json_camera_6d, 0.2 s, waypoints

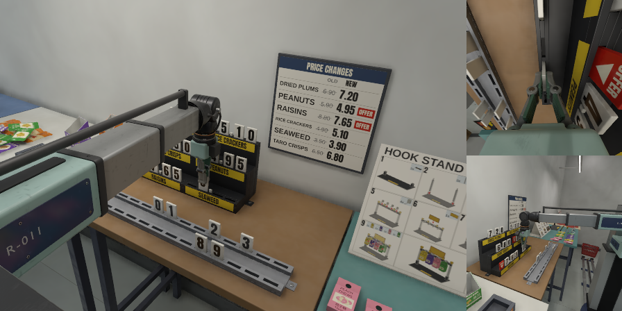R -91 69 1006, -5 88 46, 49 -38 78, 5. Base. Camera 612, 5 -88 -46
{"arm": {"position": [-0.091, 0.069, 1.006], "rotation": [-0.868, -0.269, 0.417, 0.494, -0.381, 0.782], "gripper": 0.005}, "base": [0.000, 0.000, 0.000]}

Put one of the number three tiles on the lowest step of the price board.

{"arm": {"position": [-0.091, 0.077, 1.011], "rotation": [-0.867, -0.271, 0.418, 0.495, -0.380, 0.781], "gripper": 0.019}, "base": [0.000, 0.000, 0.000]}
